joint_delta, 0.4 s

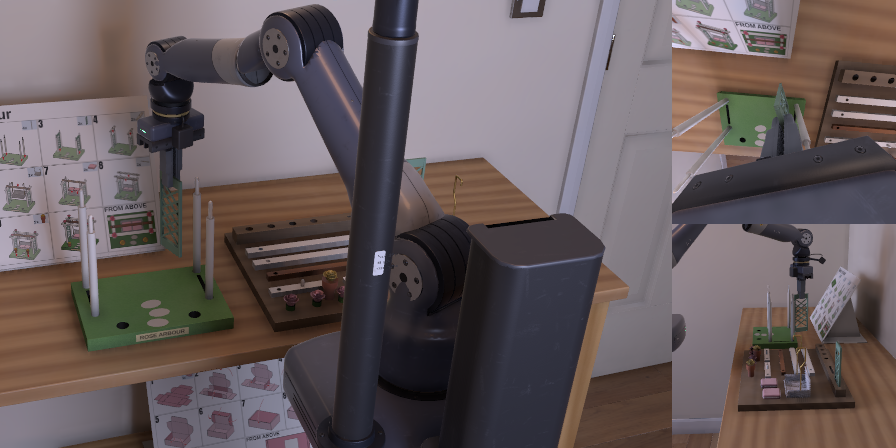R joints -23 56 50 0 73 1, 614 238 202, 0 1 -100, 38 -92 0, 5. Torso joints 567. Base. Camera -956 584 1021, 80 -34 -49, -35 -93 8

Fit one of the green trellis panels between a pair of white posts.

R405482558502458753495 B500500500
